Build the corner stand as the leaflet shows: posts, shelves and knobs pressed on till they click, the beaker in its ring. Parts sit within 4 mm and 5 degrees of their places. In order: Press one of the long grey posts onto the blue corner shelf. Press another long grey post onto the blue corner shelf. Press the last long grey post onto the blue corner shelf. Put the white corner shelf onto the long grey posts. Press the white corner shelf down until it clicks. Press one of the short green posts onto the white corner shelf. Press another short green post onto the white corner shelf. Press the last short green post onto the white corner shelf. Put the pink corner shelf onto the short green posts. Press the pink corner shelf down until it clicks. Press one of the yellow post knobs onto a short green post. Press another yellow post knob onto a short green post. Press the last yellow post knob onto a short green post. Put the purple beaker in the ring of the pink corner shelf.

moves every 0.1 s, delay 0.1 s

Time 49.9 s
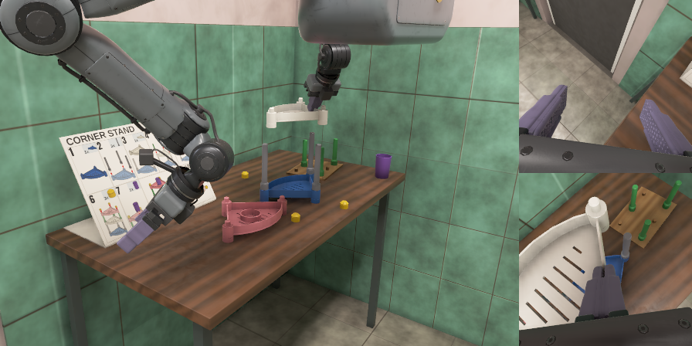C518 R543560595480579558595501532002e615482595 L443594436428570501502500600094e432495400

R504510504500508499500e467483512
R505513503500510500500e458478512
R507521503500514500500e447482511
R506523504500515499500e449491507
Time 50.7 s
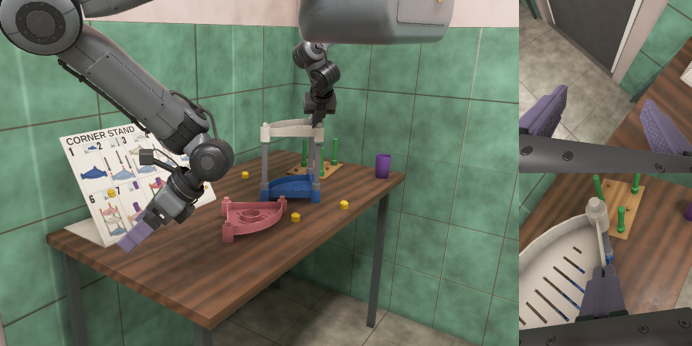C518 R546574598499579561600500502002e583474601 L443594436428570501502500600094e432494400

hold
R500503500
R500507500500500501500
R500508500
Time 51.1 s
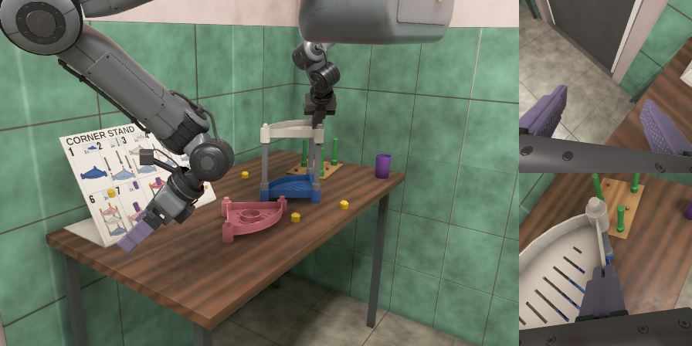C518 R546575598499579561600500502002e583475601 L443594436428570501502500600094e432494400

R500507499
R500508500
R500508499499500501500
R500504499
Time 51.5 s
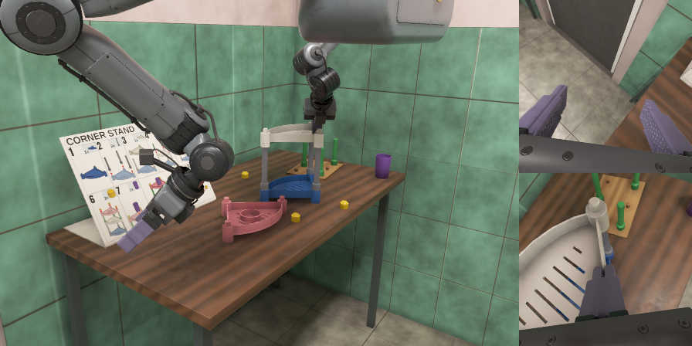C518 R547579598499579561600500502002e582477600 L443594436428570501502500600094e432494400

hold
hold
R499501500500500500540
R499501500500500500540
R500500499499500500540
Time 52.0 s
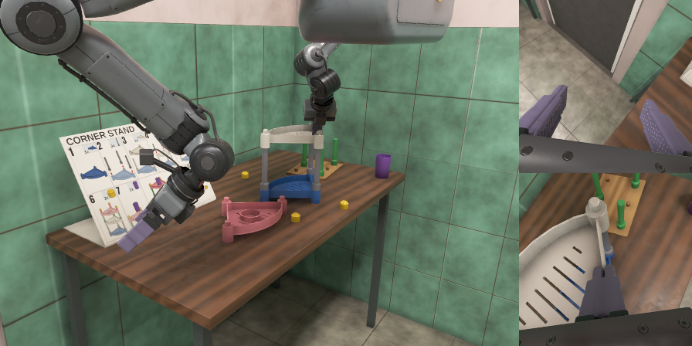C518 R547579598498579562600501502002e583478600 L443594436428570501502500600094e432494400

R500500500499500500540
R500500500500500500540
R500500500500500500529
hold
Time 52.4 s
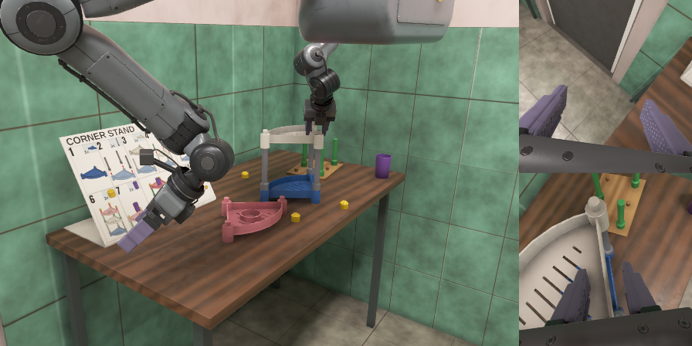C518 R546579598499579561600500502049e583477600 L443594436428570501502500600094e432494400

hold
R498500500
R491501497
R486502494500500499500
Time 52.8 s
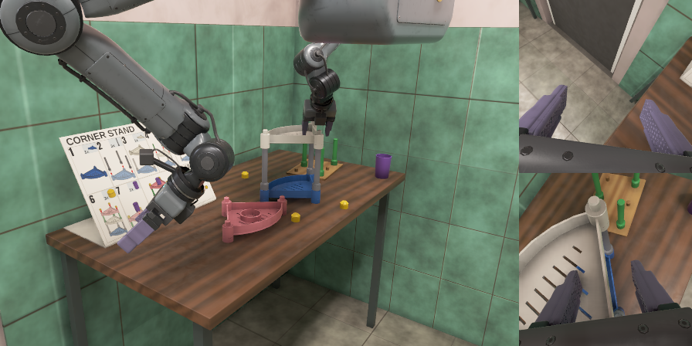C518 R546579597499579561600500502064e583477600 L443594436428570501502500600094e432494400

R489505496
R497508499
R501510500
R501514500
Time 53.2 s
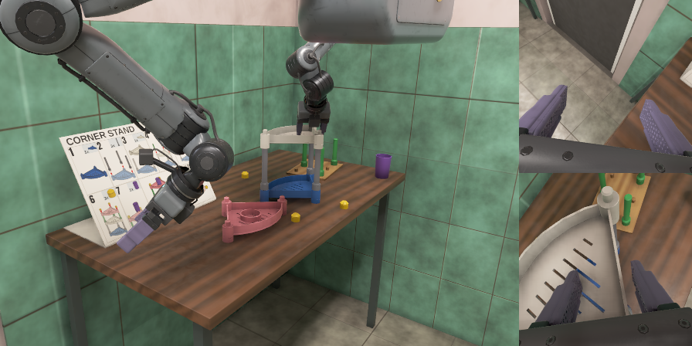C518 R542580596499579561600500502064e577479600 L443594436428570501502500600094e432494400

R501517500
R502518500
R502508500
R502497500e495496500
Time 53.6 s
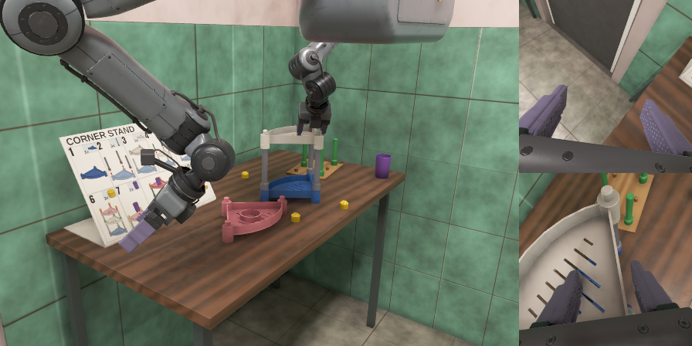C518 R542581596496579562600504503063e578480600 L443594437428570502502500600094e432494400

R501495501e493494500
hold
R501499501
hold
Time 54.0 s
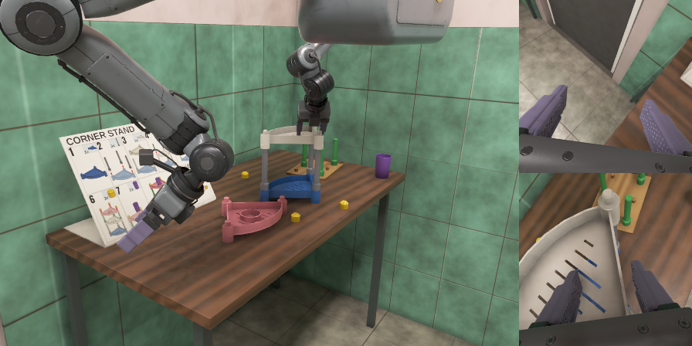C518 R542580596499579561600500502064e577479600 L443594436428570501502500600094e432495399

hold
hold
R500486502e497487500
R501472507501500500500e497471502
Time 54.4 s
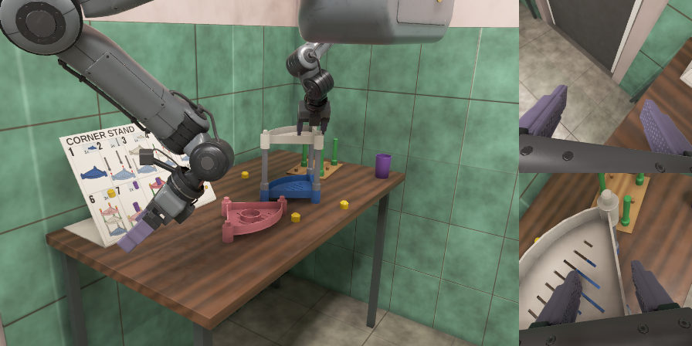C518 R542579596499579561600499502064e576478600 L443594436428570501502500600094e432494400

R502474525502501500500e516471505
R504484542502503500500e535480503
R505491550502503500500e542488501
R503496552503502500500e542502498
